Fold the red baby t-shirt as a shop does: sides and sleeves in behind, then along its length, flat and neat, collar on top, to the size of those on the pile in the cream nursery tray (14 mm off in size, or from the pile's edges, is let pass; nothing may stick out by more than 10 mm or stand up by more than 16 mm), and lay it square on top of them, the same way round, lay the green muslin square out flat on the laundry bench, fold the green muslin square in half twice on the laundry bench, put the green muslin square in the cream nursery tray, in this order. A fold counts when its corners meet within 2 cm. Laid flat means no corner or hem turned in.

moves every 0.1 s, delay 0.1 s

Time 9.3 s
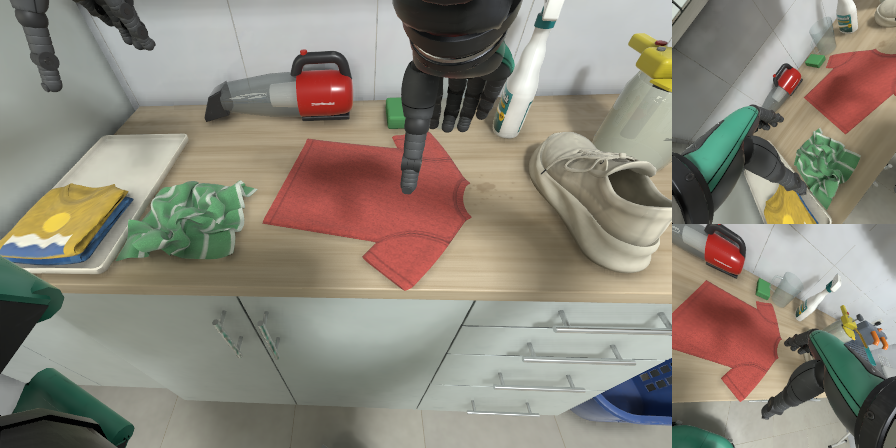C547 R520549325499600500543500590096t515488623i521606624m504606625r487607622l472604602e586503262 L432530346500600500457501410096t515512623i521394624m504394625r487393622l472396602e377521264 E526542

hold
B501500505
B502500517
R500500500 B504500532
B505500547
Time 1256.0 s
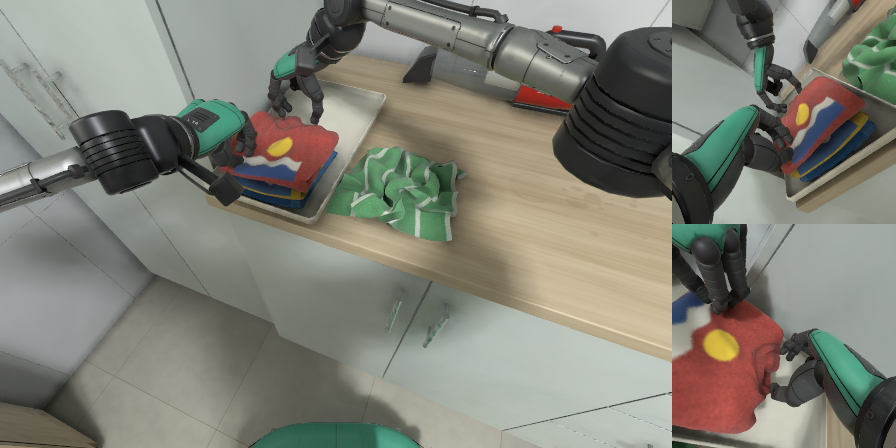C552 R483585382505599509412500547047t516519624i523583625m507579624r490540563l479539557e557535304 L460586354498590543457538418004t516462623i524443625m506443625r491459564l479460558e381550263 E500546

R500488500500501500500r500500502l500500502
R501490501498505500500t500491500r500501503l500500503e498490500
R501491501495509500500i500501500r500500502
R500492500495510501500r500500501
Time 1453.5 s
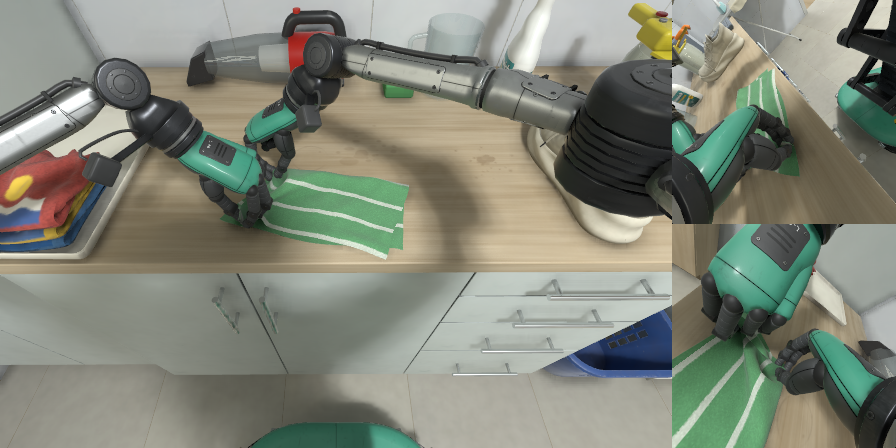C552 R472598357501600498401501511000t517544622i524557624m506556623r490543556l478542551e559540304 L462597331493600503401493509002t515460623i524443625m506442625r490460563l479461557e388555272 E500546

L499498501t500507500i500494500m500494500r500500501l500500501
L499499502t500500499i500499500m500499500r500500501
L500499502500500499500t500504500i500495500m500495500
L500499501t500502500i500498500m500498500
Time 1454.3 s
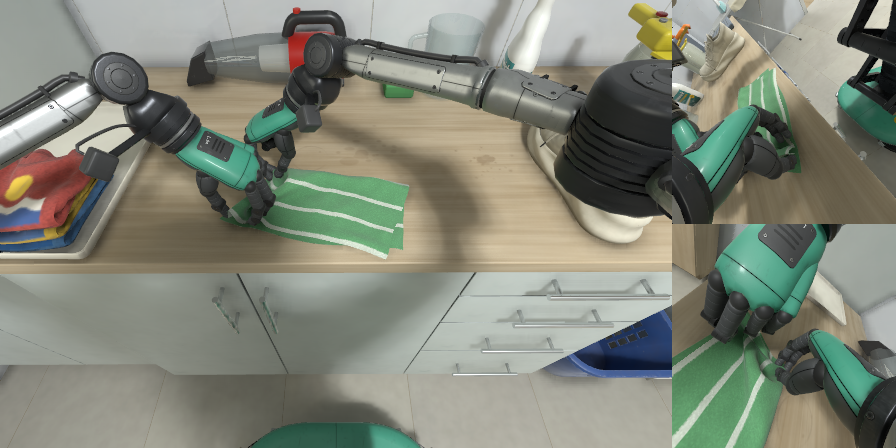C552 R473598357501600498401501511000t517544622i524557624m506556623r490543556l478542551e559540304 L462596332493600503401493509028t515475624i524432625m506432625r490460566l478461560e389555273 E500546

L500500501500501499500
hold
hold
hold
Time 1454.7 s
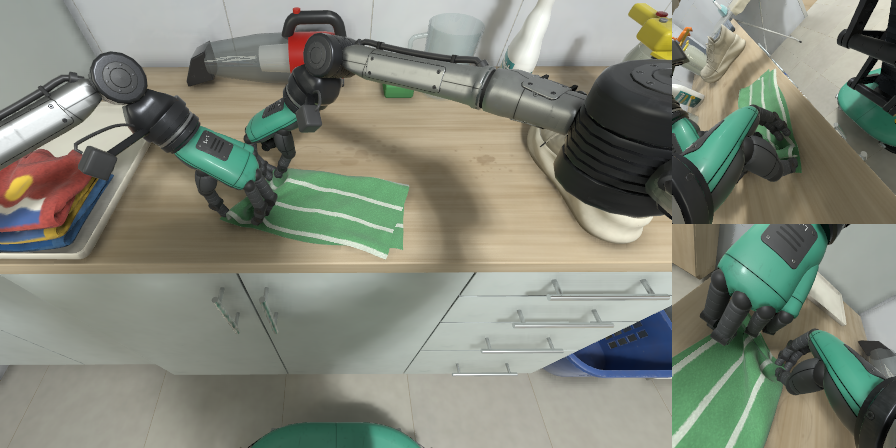C552 R473598357501600498401501511000t517544622i524557624m506556623r490543556l478542551e559540304 L462596332494600502401494510036t515479624i524428625m507428625r490460566l478461560e389555273 E500546

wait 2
R499501500500500501500t500510496i498493498m500495498 L499498500
R498500500t500509497i499494499m500496499 L499496500e498495500
R497500500500500501500t499505498i499496499m500498499r500499502l500500501 L499494500
R496500500t499496501i500501500m500502501r500499504l501498503 L498493500
R497501500500500501500t498489502i500505501m500506501r500497507l501498507 L497493500
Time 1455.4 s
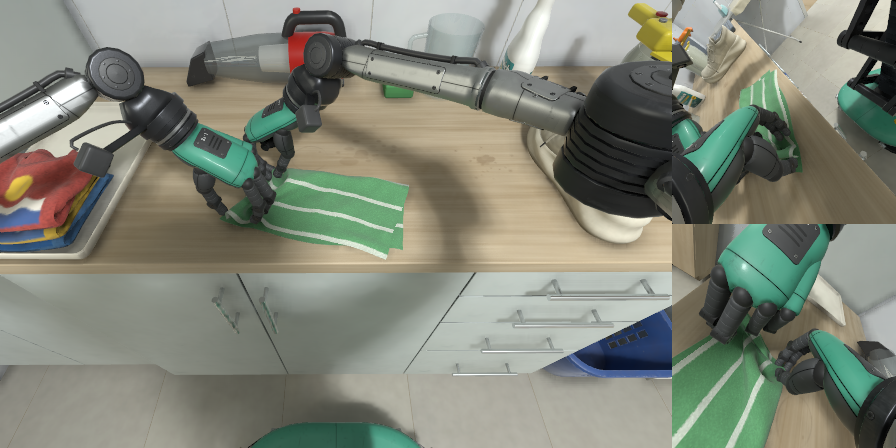C552 R472598357500600498401500511000t517543622i523557625m506556624r490543556l478542551e559540304 L461595332494600502401494510036t515479624i524428625m507428625r490460566l478461560e388554273 E500546

R497500500i500504501m500505502r500498508 L497493500
R497500500t499486502i501508501m500508501r500499505 L498492500
R497501500m500505501l500500502 L498492500
R498501501t500488501i501510501m501509501r500500501 L498493500
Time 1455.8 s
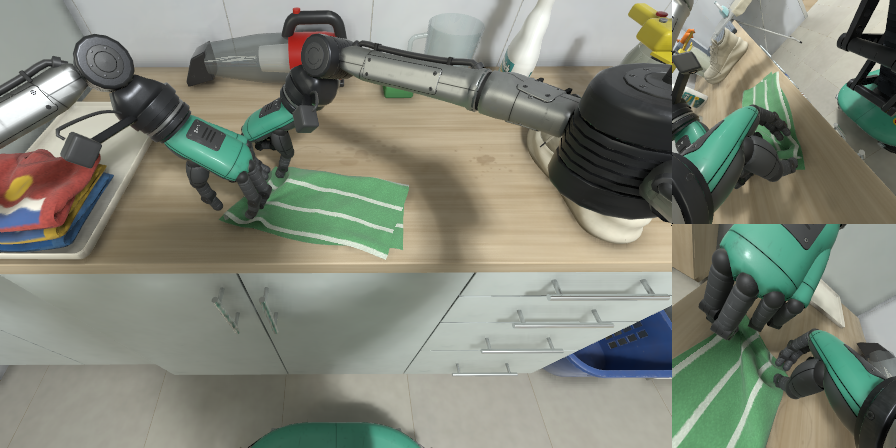C552 R471598357499600498401499511013t515533624i523561625m506561625r490540565l479540558e558541304 L460592332494600502401494510036t515479624i524428625m507428625r490460566l478461560e388552273 E500546

R498501501t500492501i500506501m501506501 L498494500
R498501500t500490500i500508500m501508500 L498495500
R498501500t499494500m500506500 L499495501
R497501500t500492499i500508499m500508500
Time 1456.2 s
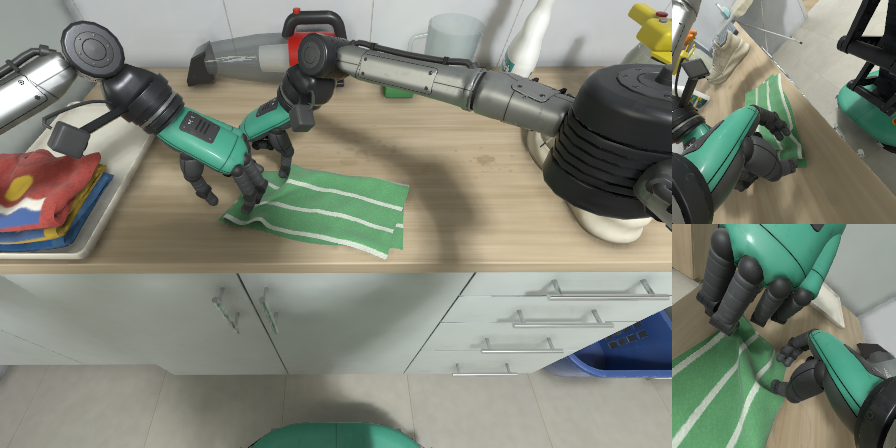C552 R470598358499600498401499511030t515524625i524569626m507569625r490540566l479539559e557541304 L459589332494600502401494510036t515479624i524428625m507428625r490460566l478461560e387552273 E500546

R497501500t500492499i500506500m499507500 L500499500
R498501500t500493499i500501500
R498500501t500493500i500500501m500501500
R498500501t500496500i500499500m500499500
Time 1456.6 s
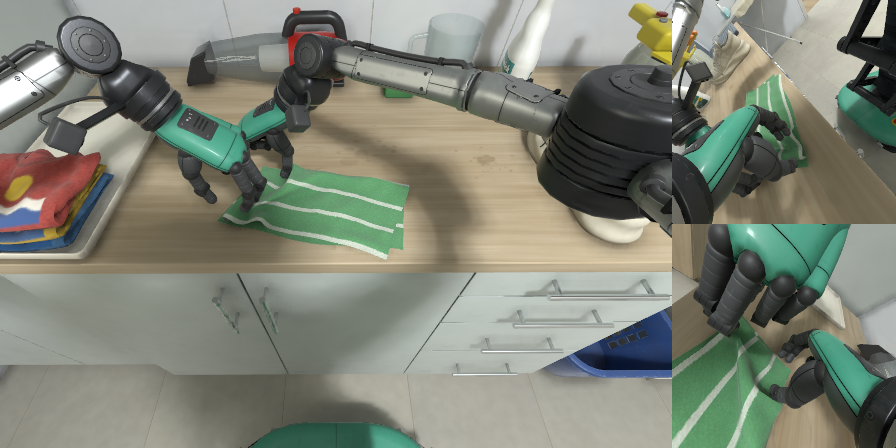C553 R468598358499600498401499511046t515516624i524576625m506577625r490540566l479539559e556541304 L459588332494600502401494510036t515479624i524428625m507428625r490460566l478461560e387551273 E500546

R498500500t500496500i500502500m500501500
R498500500t500498500m500501500
R498500500
R498500500t500501501
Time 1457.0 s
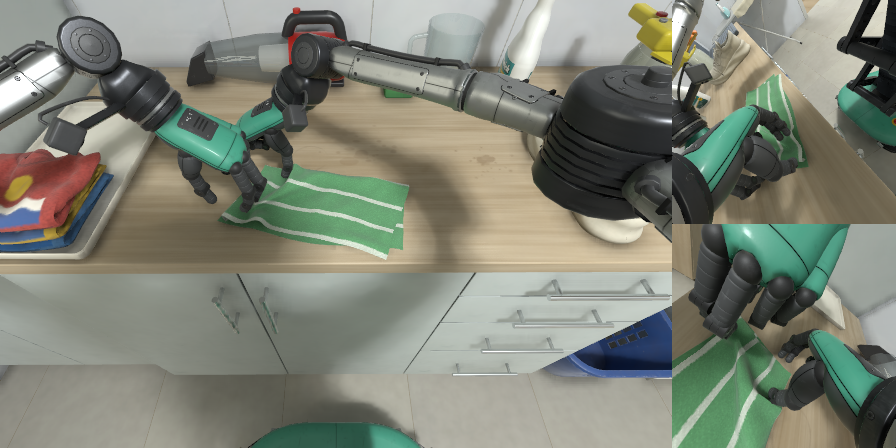C553 R468598358499600498401499511050t515511624i524577625m506577625r490540566l479539559e555541304 L459588332494600502401494510036t515479624i524428625m507428625r490460566l478461560e387551273 E500546

Rt500502501
Rt500504501
Rt501505500
R500498500t501505500
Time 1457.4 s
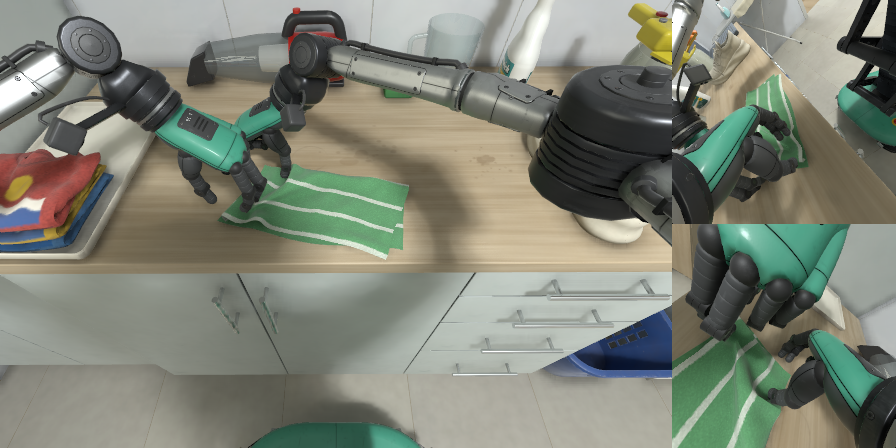C552 R467598358499600498401499511051t515511624i524577625m506577625r490540566l479539559e554541304 L459588332494600502401494510036t515479624i524428625m507428625r490460566l478461560e387551273 E500546

R500496500t501505500e502494500
R500493500t500503500
R500492500t500501500
R500491500
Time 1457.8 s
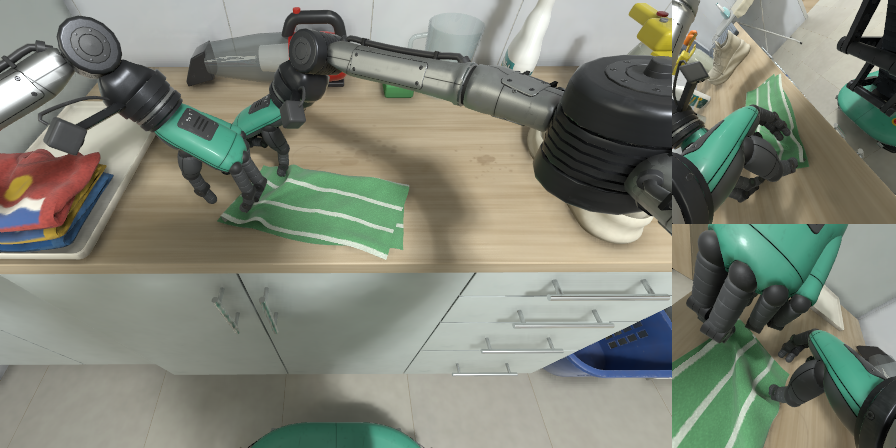C553 R467597358499600498401499511045t516517624i524577625m506577625r490540566l479539559e554539304 L459588332494600502401494510036t515479624i524428625m507428625r490460566l478461560e387551272 E500546

R500491499
R500491499500501500500
R501491500
R504490500500502500500
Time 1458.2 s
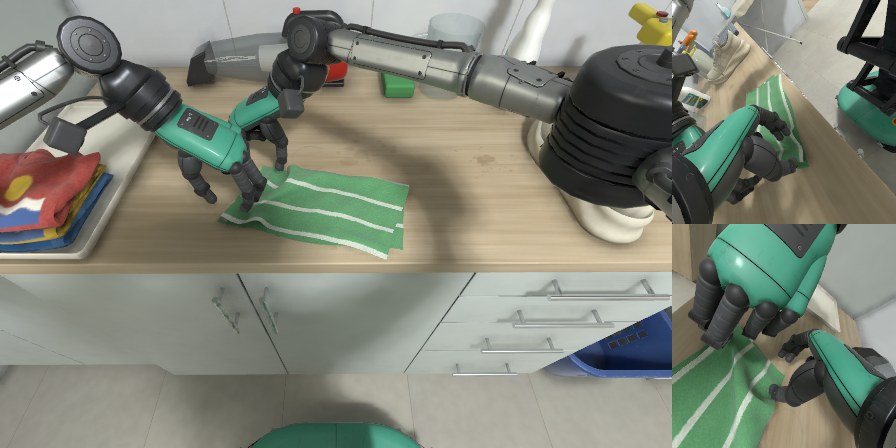C553 R467593358499600498401499512045t515517624i524577625m506577625r490540566l479539559e555537304 L459588332494600502401494510036t515479624i524428625m507428625r490460566l478461560e387551273 E500546

R508490498500504501500
R514490496500505502500
R519489495499504502500
R523488494499504501500
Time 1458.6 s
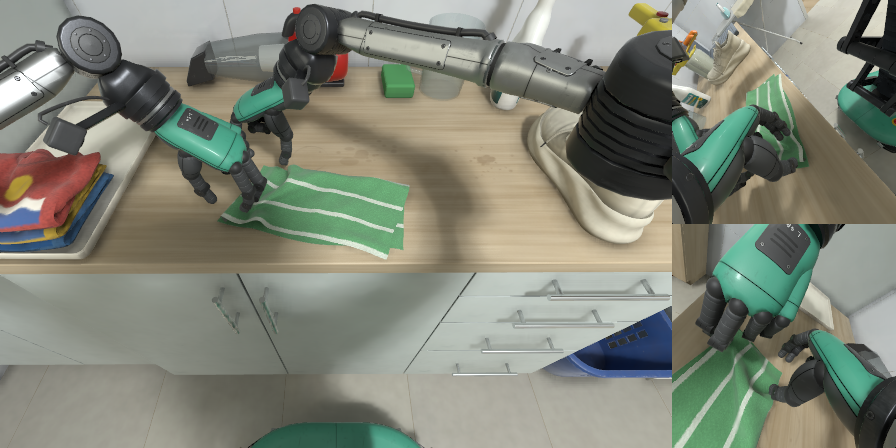C553 R470589357497600498401498517045t515517624i524577625m506577625r490540566l479539559e561535304 L459588332495600502401494510036t515479624i524428625m507428625r490460566l478461560e387551273 E500546

R526488492499505501500e531489495
R529489491499505501500e534489492
R531490491499504501500e534492490
R532491490499504501500
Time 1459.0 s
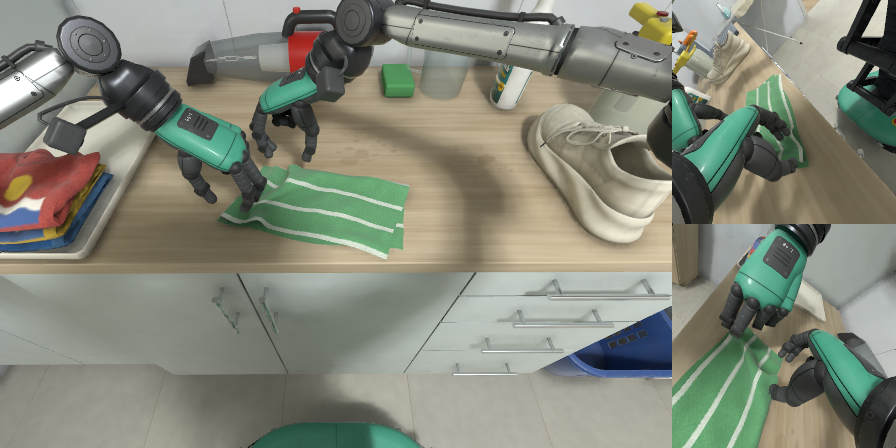C553 R481584354495600498403496524045t515517624i524577625m506577625r490540566l479539559e575531302 L459588332495600502401494510036t515479624i524428625m507428625r490460566l478461560e387551272 E500546

R532492490499505501500
R530493490499505502500
R528495490499504502500
R525497490500504501500
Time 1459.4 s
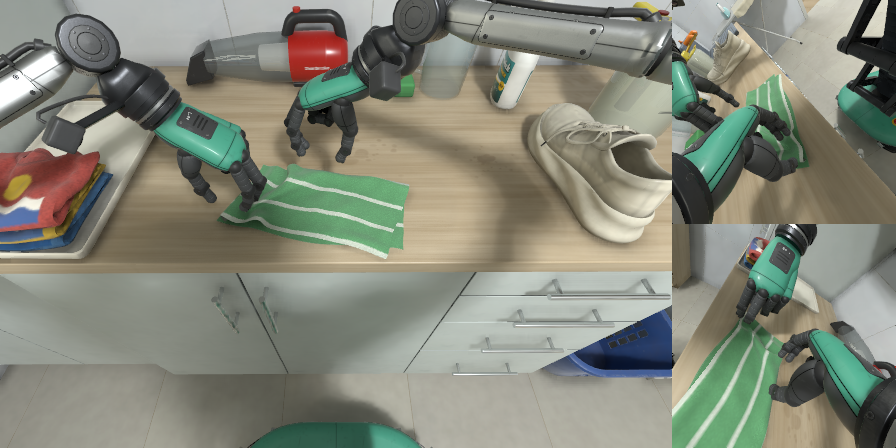C553 R495580349492600498405494531045t515517624i524577625m506577625r490540566l479539559e590529295 L459588332495600502401494510036t515479624i524428625m507428625r490460566l478461560e387551272 E500546

R522499490501504501500e523495484
R519500488501504501500
R517500487501504501500
R516501486502504501500
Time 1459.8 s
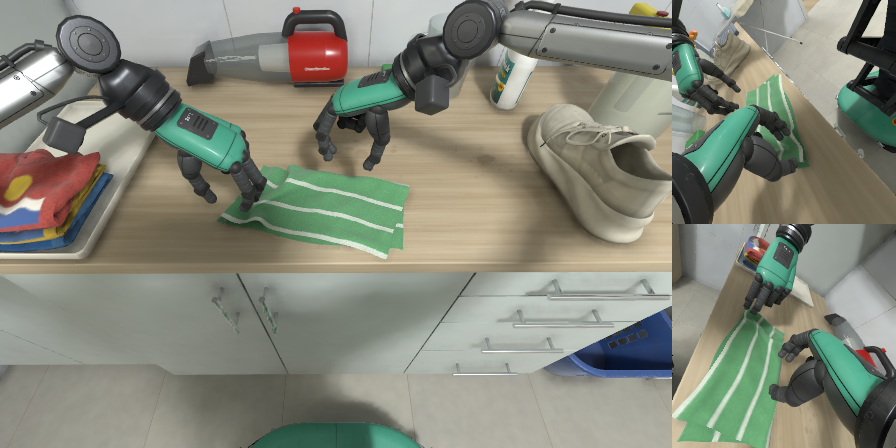C553 R505580345490600500407491537045t515517624i524577625m506577625r490540566l479539559e600528289 L459588332494600502401494510036t515479624i524428625m507428625r490460566l478461560e387551273 E500546

R514502486502504501500
R513502486501503501500
R511502486501503501500
R510502486501503501500
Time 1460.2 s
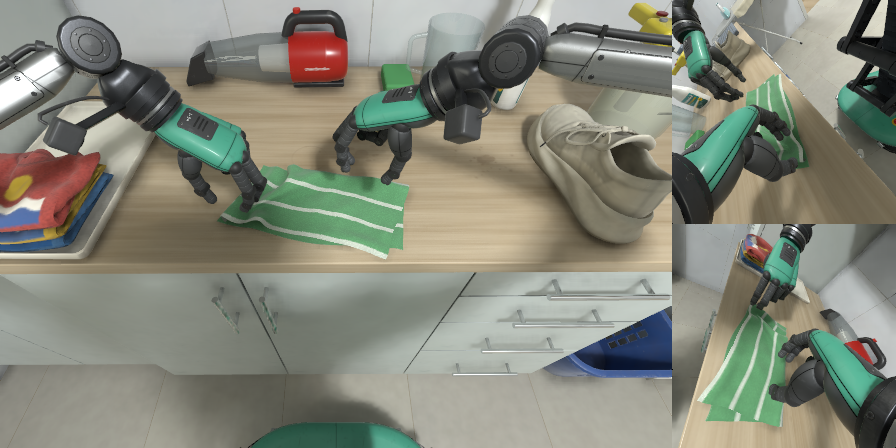C553 R511580339489599503410488542045t515517624i524577625m506577625r490540566l479539559e608528281 L459588332494600502401494510036t515479624i524428625m507428625r490460566l478461560e387551273 E500546

R509503487501503500500
R508503488501503500500
R507502490501502501500
R504501494
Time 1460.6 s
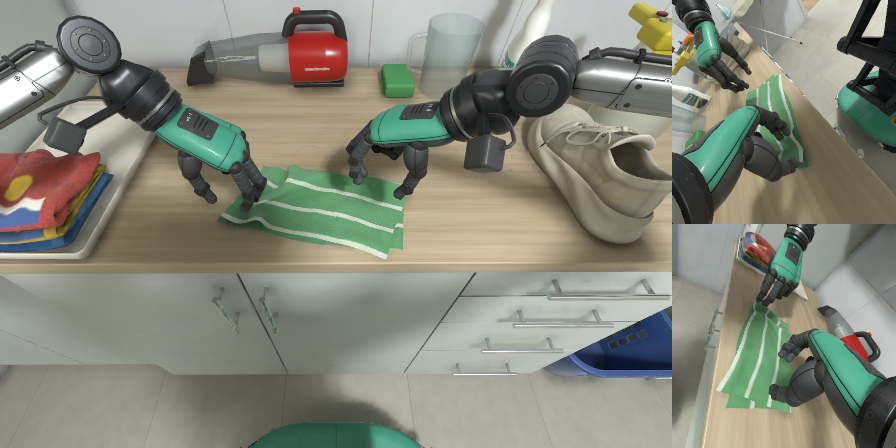C553 R515582334488599506412487546045t515517624i524577625m506577625r490540566l479539559e613528275 L459588332494600502401494510036t515479624i524428625m507428625r490460566l478461560e387551273 E500546

R501501498
hold
hold
R501500499500503499500t500498500i500502500m500501500 L501498500500496499500t500501500i500499500m500499500
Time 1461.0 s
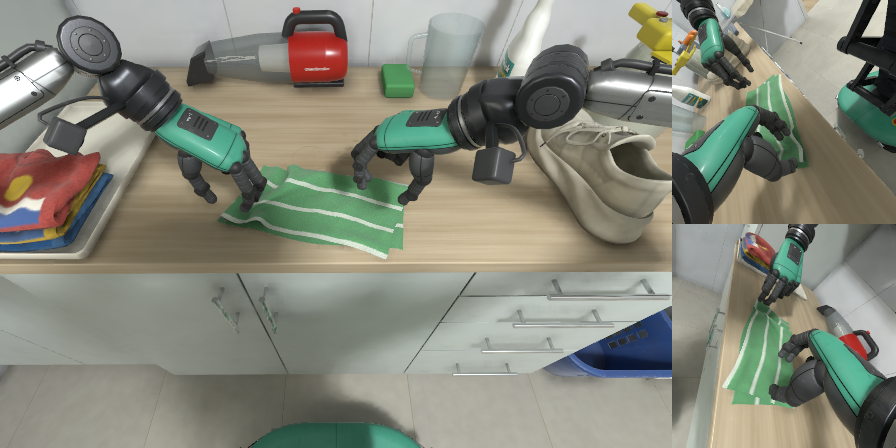C553 R517582332487599506412486546045t515517624i524577625m506577625r490540566l479539559e615529274 L459588332494600502401494510036t515479624i524428625m507428625r490460566l478461560e387551273 E500546

R501499499500507499500t500497500i500503500m500503500 L502496500500492498500t500502500i500498500m500498500
R501499499499509499500t500497500 L501496499501491498500
R501500499499510499500t500497500i500502500e501494499 L501496499501490497500t500502500i500498500m500498500
R501500499499510499500t500497500i500503500m500503500 L502496499500488497500
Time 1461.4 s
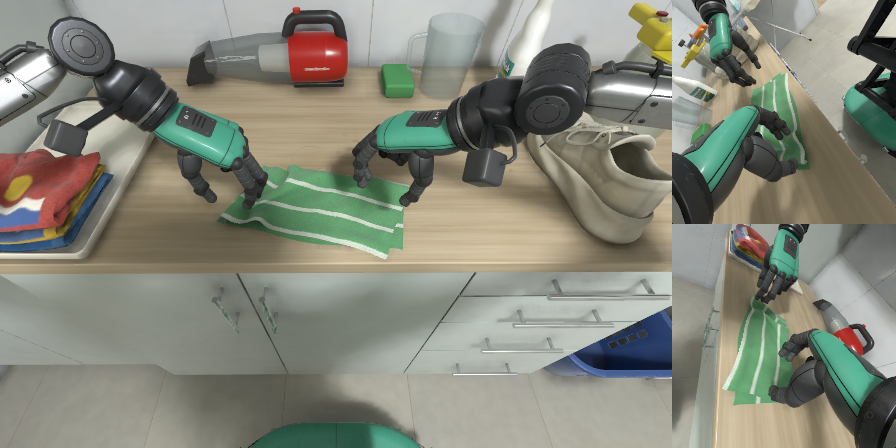C553 R517582332489599507417487554050t515515624i524580625m506580625r490540566l479539559e615528273 L460587332496600503400496501039t515480624i524426625m507426625r490460566l478461560e386551271 E500546

R501499499499511499500m500502500 L502497500500487497500t500503500i500498500m500498500
R501499499499512499500t500496500i500504500m500504500 L503496500501487497500t500502500i500498500
R502499499499513499500t500498500i500502500m500502500 L503496499501487496500t500502500i500498500m500498500
R502499499499513498500t500495500i500504500m500505500 L503496499501486496500t500502500i500498500m500498500
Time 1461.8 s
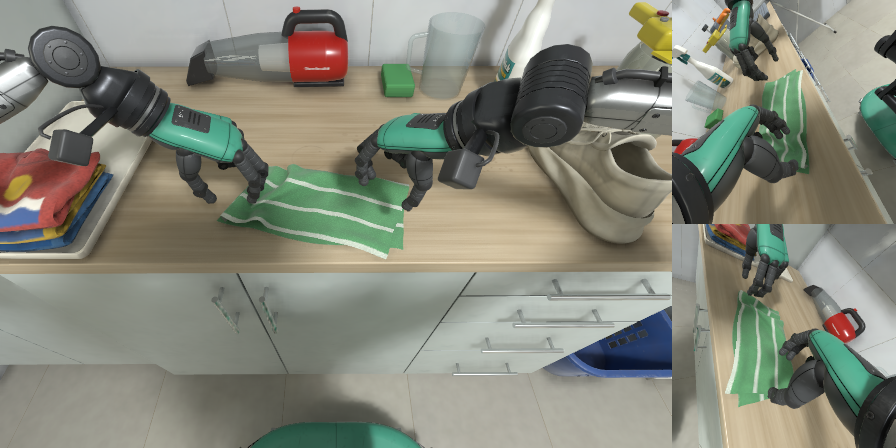C553 R518582332491599507427489567056t515511624i524583625m506582625r490540566l479539559e615527273 L461585332500600503402501482044t515483624i524424625m507424626r490460566l478461560e383550267 E500546

R501499499498513498500t500498500i500502500m500502500 L503497499501485496500t500502500i500498500m500498500
R501499499498514499500t500494500i500505500m500505500 L503497500501484496500t500503500i500497500m500497500
R501500499498515498500t500497500i500502500m500502500 L503498500501483496500
R501500499499515498500t500494500i500506500m500506500 L503499499501483496500t500503500i500497500m500497500
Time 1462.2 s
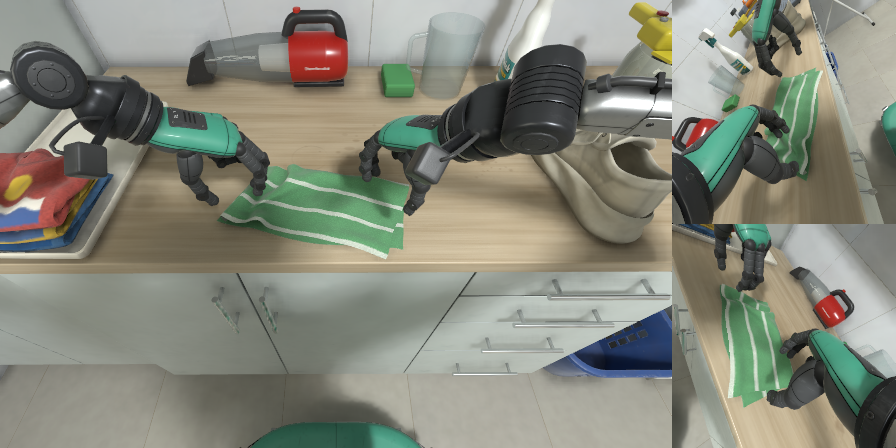C553 R519582331495600505442492581064t515508625i524586625m506586625r490540566l479539559e614526275 L462584332506600505409507460048t515485624i524422625m507421626r490460566l478461560e380549262 E500546

R501500500499516498500t500498500i500502500m500502500e493495509 L503499499501483496500
R500500500498516499500t500494500i500506500m500506500 L503499499502483496500t500503500i500498500m500498500
R500500500499516499500t500497500i500503500m500503500 L504500499502483496500
R501502500499515499500t500495500i500505500m500505500 L505501499502483497500
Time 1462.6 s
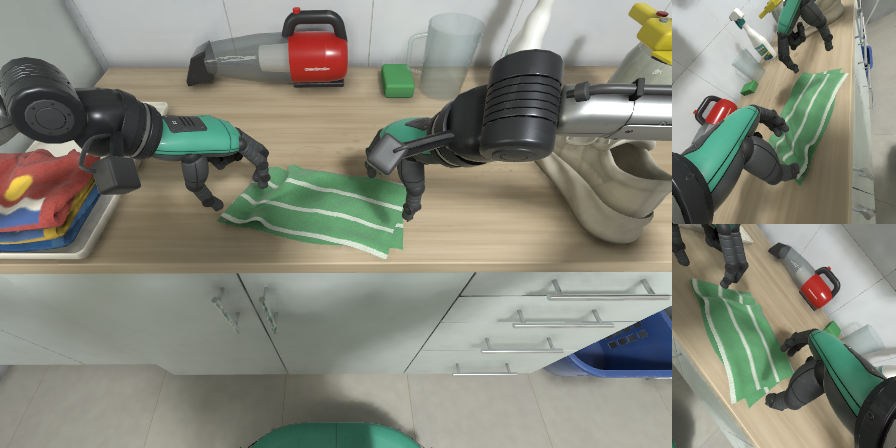C553 R519582331498600504463496593073t515502625i524591625m506591625r490540566l479539559e610525279 L464584332510599509423513438054t515487624i524419625m507419626r490460566l478461560e378547258 E500546

R501503500499515499500 L505502499503484498500
R501505501500516499500t500496500i500504500m500504500 L505503499504484498500e500500499
R501506501500516500500 L505503498504484498500
R501508501500515500500t500497500i500503500m500503500 L505504498503484498500
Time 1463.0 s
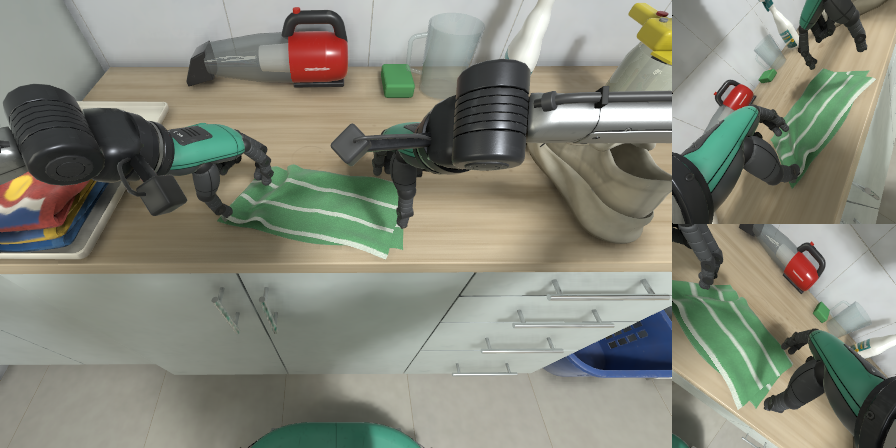C553 R520584331499600503486497599084t515497625i524596626m506596625r490540566l479539559e606526283 L466585332510598516441519421056t514489624i524418625m507418626r490460566l478461560e377547256 E500546

R501508501500515499500t500497500i500503500m500503500e486500512 L505505499503484498500
R500509501499516499500t500497500m500503500e485500513 L505505500503484499500
R500509501499516500500t500498500i500502500m500503500e485502512 L504505499503484499500
R501509501500515500500t500498500i499502500m500503500 L503505499503484498500
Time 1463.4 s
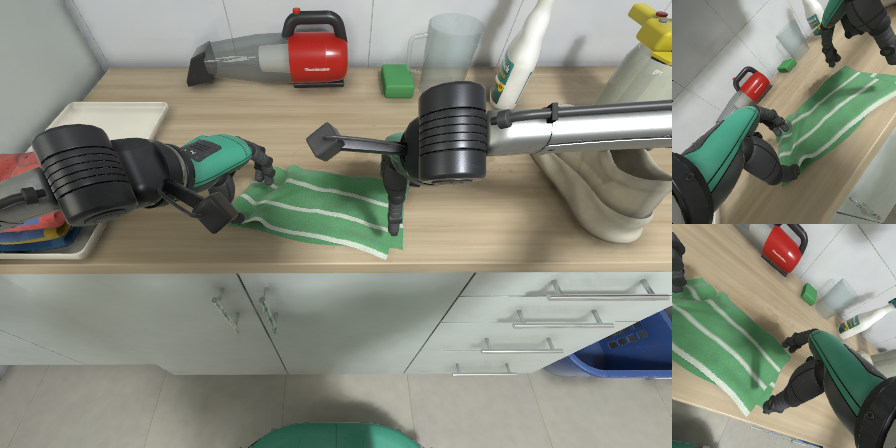C552 R520587332500600503510497599092t515493624i524601625m507600625r490540566l479539559e601526288 L468587332508597523462524411056t514489624i524418625m507418626r490460566l478461560e379552258 E500546

R501508500500514500500 L502505499503485498500
R500507500500510500500 L501505500502490499500
R500506500500506499500t500499500 L501505500501495500500
R500506500 L500506500
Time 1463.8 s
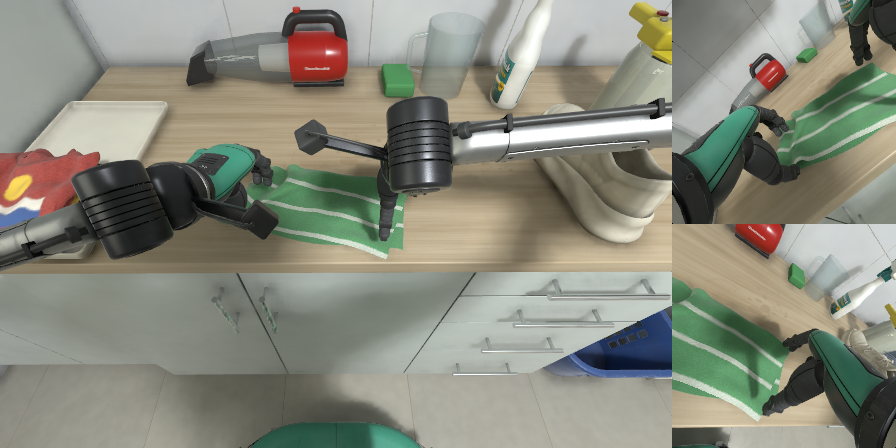C553 R520591332500600502530498595096t515491624i523603625m507603625r490540566l479539559e596528292 L469589332506596528482529406056t514489624i524418625m507418626r490460566l478461560e383558261 E500546

R500506500 L500506500
R500506499 L500506500
R500506499 L500506500
R500505500 L500506500
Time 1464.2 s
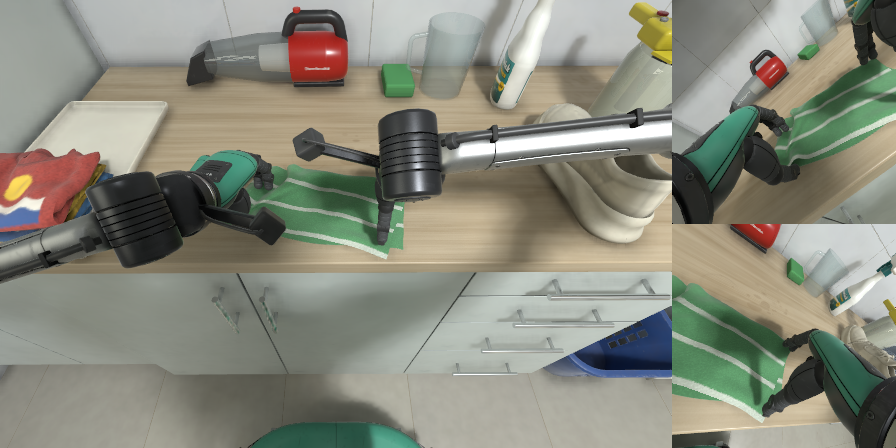C553 R520594332501600502532497595096t515491624i523603625m507603625r490540566l479539559e595530293 L469592332505596528483529406056t514489624i524418625m507418626r490460566l478461560e383559261 E500546

R500505500 L500505500
R500505500 L500505500
R500504500 L501505500
R500504499 L501505500
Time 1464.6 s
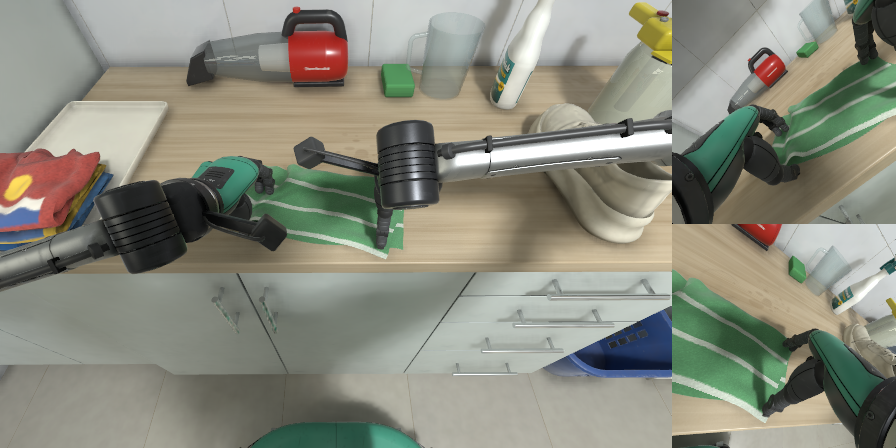C553 R520596332501600502532497595096t515491624i523603625m507603625r490540566l479539559e594531293 L469594332505596528483529406056t514489624i524418625m507418626r490460566l478461560e383560260 E500546

R500504499 L500504500
R500503500 L500502501500499500500
R500503500 L500501503
L500500505
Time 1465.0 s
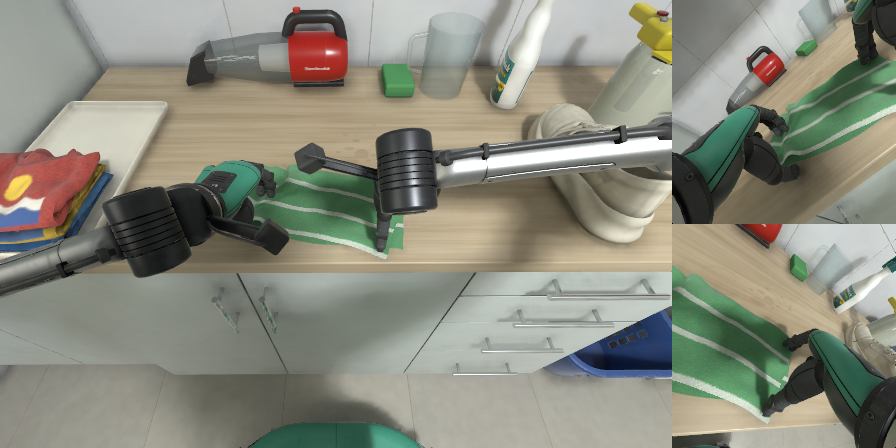C553 R520598332501600502532497595096t515491624i523603625m507603625r490540566l479539559e594532293 L469596332505596529484529406056t514489624i524418625m507418626r490460566l478461560e384561260 E500546

L501499506
L501499506
L501500505
L501500505
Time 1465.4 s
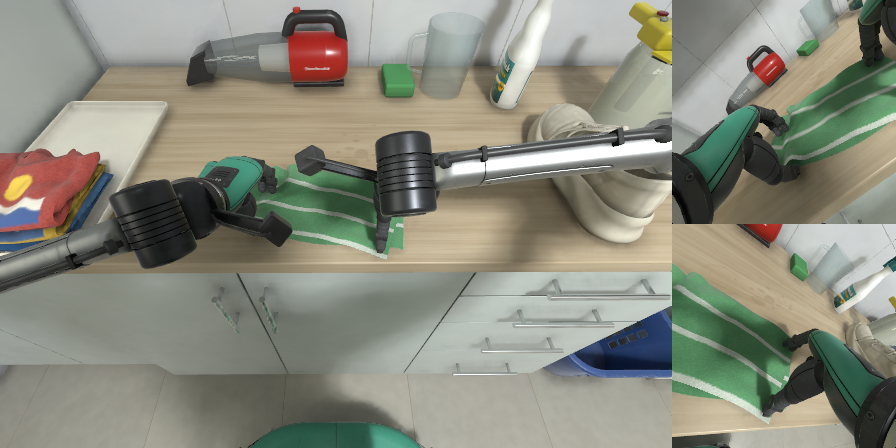C553 R520598332501600502532497595096t515491624i523603625m507603625r490540566l479539559e594532293 L469596335505596529484529406056t514489624i524418625m507418626r490460566l478461560e385562261 E500546

L501500505
L500500505
L500500504
L500499504
